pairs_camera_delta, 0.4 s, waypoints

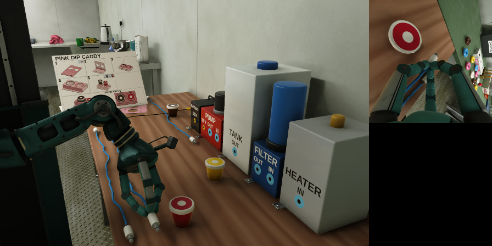R -76 181 633, 30 87 -39, -66 -11 -75, 4, tips 0 -12 153, 7 4 151, -10 6 153. Base. Camera 450, 0 -94 -35

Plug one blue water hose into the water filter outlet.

position x=+48 y=-97 z=-28 rotation rx=-4.2 ry=-19.1 rz=-14.7 grip=-4 thumb thumb_x=+0 thumb_y=+7 thumb_z=-3 index index_x=-3 index_y=-2 index_z=-2 middle middle_x=+9 middle_y=-5 middle_z=-5 | base forward=+0 left=+0 turn_left=+0.0
